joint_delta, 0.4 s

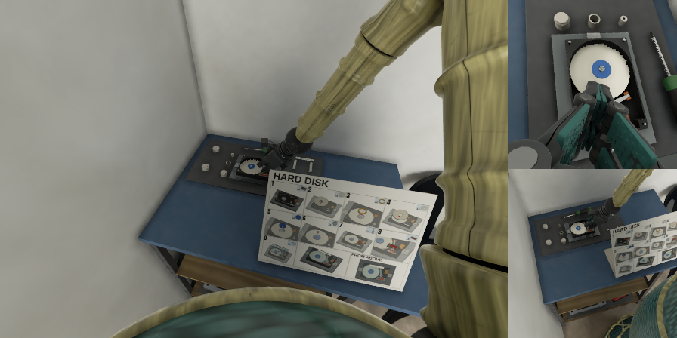R joints 131 14 10 116 125 -10 5, 737 -133 80, 39 39 -83, 70 -71 0, 0. Torso joints 672. Base. Head -8 46. Camera 131 -13 701, 69 -9 -72, -13 -99 0

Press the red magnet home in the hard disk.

R501425460506586445526500 B500500500
